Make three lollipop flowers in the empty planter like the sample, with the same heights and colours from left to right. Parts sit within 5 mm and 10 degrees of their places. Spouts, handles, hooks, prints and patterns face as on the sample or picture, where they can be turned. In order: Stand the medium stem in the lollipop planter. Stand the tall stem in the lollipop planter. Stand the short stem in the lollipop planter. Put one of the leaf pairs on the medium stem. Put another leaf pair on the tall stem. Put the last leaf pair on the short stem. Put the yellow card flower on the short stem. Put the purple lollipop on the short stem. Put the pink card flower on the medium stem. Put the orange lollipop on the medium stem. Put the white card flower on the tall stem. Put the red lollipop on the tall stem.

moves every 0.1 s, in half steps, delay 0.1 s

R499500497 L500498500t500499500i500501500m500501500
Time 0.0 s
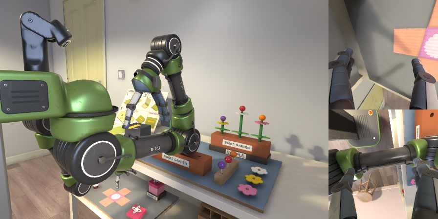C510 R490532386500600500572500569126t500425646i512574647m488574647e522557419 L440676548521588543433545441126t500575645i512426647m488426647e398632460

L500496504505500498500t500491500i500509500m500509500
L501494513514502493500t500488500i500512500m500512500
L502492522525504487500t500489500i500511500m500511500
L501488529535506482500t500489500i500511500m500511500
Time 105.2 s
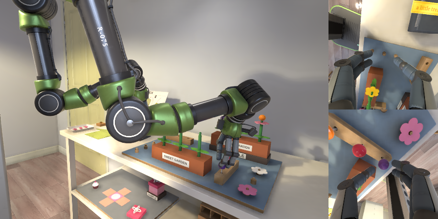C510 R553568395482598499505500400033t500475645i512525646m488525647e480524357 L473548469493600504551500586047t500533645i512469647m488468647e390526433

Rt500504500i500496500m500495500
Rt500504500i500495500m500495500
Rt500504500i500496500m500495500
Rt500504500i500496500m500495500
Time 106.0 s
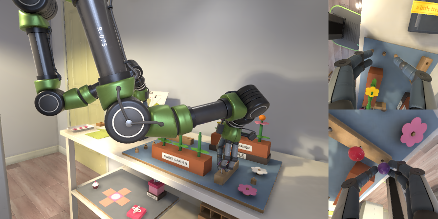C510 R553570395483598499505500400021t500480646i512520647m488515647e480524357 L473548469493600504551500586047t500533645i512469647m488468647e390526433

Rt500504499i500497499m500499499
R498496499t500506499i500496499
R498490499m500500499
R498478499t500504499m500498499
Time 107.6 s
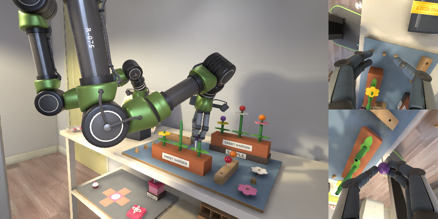C510 R526546405483599499505500400019t500481645i512519646m488514647e465526354 L473548469493600504551500586047t500533645i512469647m488468647e390526433

R400460591t500505498
R411464600
R420468610
R435474616
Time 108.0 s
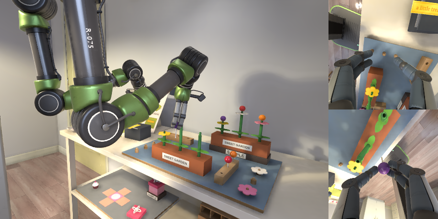C510 R511540422483599499505499400018t500481645i512519647m488514647e463526356 L473548469493600504551500586047t500533645i512469647m488468647e390526433

R447480619
R462490603
R477500577
R487506547
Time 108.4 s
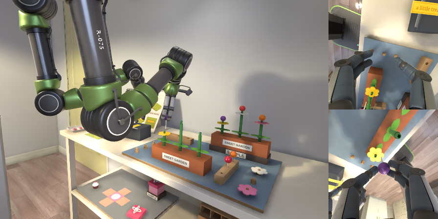C510 R504538439483599498505499400018t500481645i512519647m488514647e467525363 L473548469493600504551500586047t500533645i512469647m488468647e390526433

Rt500504499m500497499
Rt500503500i500496499m500498499
hold
Rt500503499
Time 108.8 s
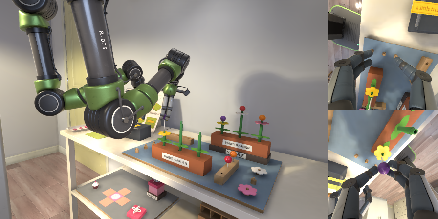C510 R503539442483598499505500400019t500481646i512519647m488514647e468525364 L473548469493600504551500586047t500533645i512469647m488468647e390526433

hold
hold
R499502502493500497500
R498504504487500495500
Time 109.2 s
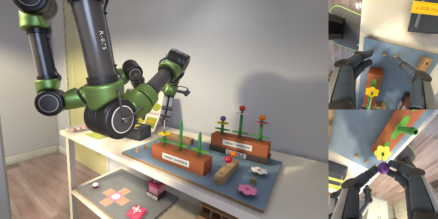C510 R503539442483599498505499400019t500481645i512519647m488514646e468525365 L473548469493600504551500586047t500533645i512469647m488468647e390526433

R498508504487500495500
R497512501
R497514501
R498514499498500499500
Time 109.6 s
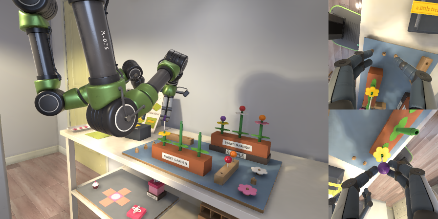C510 R503541443485599493505493400019t500481645i512519647m488514646e469525366 L473548469493600504551500586047t500533645i512469647m488468647e390526433

R498514499
R499514497
R498514499
R498514499
